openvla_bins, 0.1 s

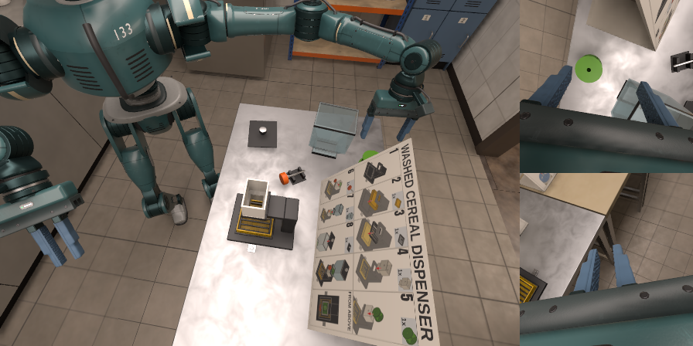R -344 146 437, 33 91 23, -90 38 -23, 20. L 338 -106 675, -3 68 73, -100 -8 4, 90. Base. Camera 708, 0 -51 -86

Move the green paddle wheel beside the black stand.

128 128 128 128 128 128 46 135 131 146 126 127 128 208 128 128 128
